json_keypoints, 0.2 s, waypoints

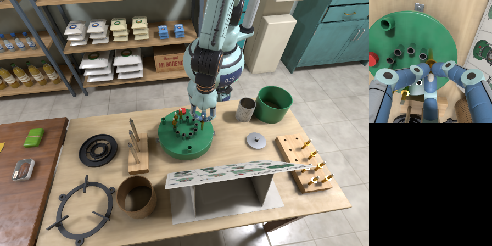R 288 -315 189, 1 1 -100, 73 -68 0, 4, tips 0 -10 146, 9 5 146, -9 5 146. Base. Camera 654 -610 766, -52 30 -80, 52 86 -1
{"arm": {"points": [287.2, -316.0, 309.2, 279.3, -306.6, 189.2, 296.7, -322.8, 189.2], "thumb": [0.0, -9.6, 145.5], "index": [8.9, 4.9, 145.7], "middle": [-8.7, 4.8, 145.7]}, "base": [0.0, 0.0, 0.000]}

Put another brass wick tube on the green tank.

{"arm": {"points": [261.4, -359.9, 311.2, 254.2, -351.6, 191.2, 268.7, -367.3, 191.2], "thumb": [0.0, 4.1, 137.5], "index": [-8.9, -5.2, 133.2], "middle": [9.4, -5.7, 133.0]}, "base": [-0.3, -0.1, 0.000]}
